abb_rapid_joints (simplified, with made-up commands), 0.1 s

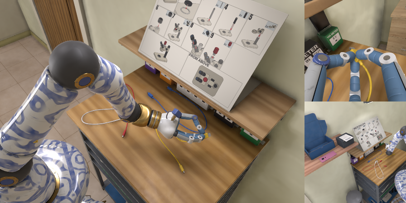R joints 8 36 19 128 50 -71 110, 603 -93 986, 77 -59 -27, -60 -49 -63, 3, tips 0 -8 142, 10 4 143, -9 4 142. Torso joints 534. Camera 259 -422 1655, 30 60 -75, 90 -44 0
MoveAbsJ [8.1,36.3,19.1,127.6,49.6,-70.6,109.8], v10, fine, tool0;
g_MoveTo 3.3;
Set_thumb [0.0,-8.3,141.5];
Set_index [10.3,3.6,142.5];
Set_middle [-8.8,4.4,141.8];
Set_torso [533.9];

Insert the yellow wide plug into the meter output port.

MoveAbsJ [6.9,38.3,16.0,129.1,41.7,-74.3,107.3], v150, fine, tool0;
g_MoveTo 5.5;
Set_thumb [1.0,-0.2,136.4];
Set_index [-17.6,-2.5,122.6];
Set_middle [14.2,-3.6,125.8];
